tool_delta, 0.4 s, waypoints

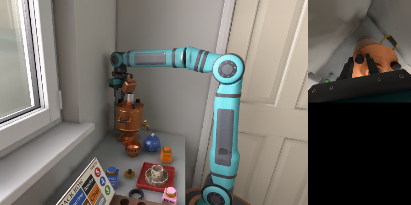R -175 314 1007, 0 100 0, 67 0 74, 35. Camera 558, 2 30 95, 100 -8 0

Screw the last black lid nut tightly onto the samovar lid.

R500500500500500493465
